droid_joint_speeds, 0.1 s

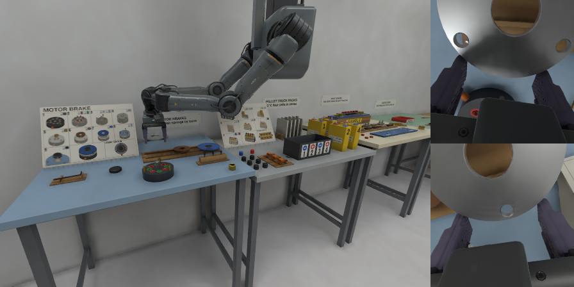R joints 43 -12 -3 50 -20 -94 -72, 627 -63 956, -3 9 -100, 98 21 -1, 78. L joints 34 -12 -2 63 -29 -97 -41, 599 69 954, 2 -9 -100, -98 -21 0, 78. Torso joints 551. Base. Camera 382 1033 1238, -8 -95 -31, -100 8 0

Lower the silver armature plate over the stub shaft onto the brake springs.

[-0.01, 0.01, 0.00, 0.02, -0.01, -0.01, 0.00, 0.18, 0.00, -0.01, -0.01, 0.00, 0.00, 0.00, 0.01, 0.19, 0.000, -0.009, 0.037, 0.01]
